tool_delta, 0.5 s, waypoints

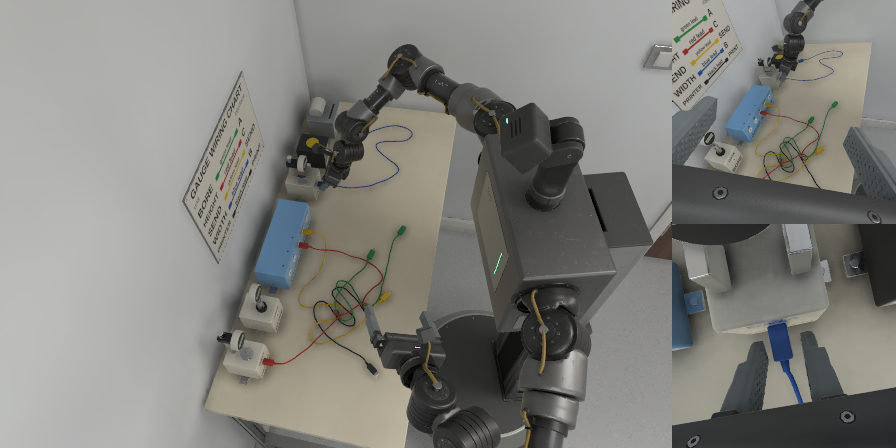R -159 1465 1083, -44 89 11, 23 -1 97, 30. L 38 1015 417, -21 36 91, 90 43 4, 110. Base. Camera 2345, -7 85 53, 100 8 0

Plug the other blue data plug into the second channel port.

R492514436500501499500 L500500500 B500500500
